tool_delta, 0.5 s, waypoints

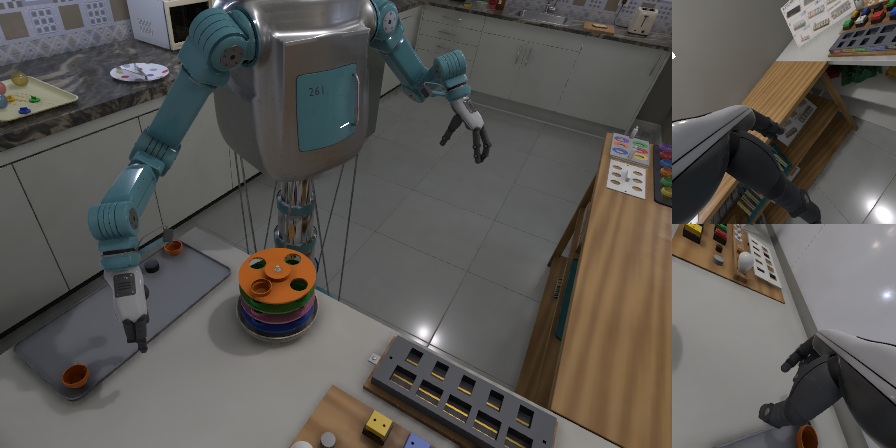R -318 685 505, 0 100 1, 30 1 -95, 34, tips 15 13 124, 15 81 126, 7 44 74. L 385 519 1030, 0 100 0, -69 0 73, 96, tips 15 12 123, 21 -106 124, 4 -106 125. Base. Camera 1632, 5 61 79, 100 -8 0

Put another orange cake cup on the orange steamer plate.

R360506551499499530501t499500500i500500500m500500499 L500500500 B500500500
